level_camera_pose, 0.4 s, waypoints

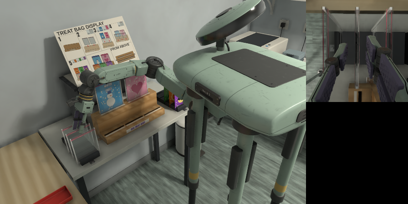R -395 698 921, -32 91 -28, -64 0 77, 30. Base. Camera 862, -3 53 85, 100 6 0
R401674480468591472436500577030 B500500500

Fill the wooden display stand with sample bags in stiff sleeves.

R401678480467591473436500577000
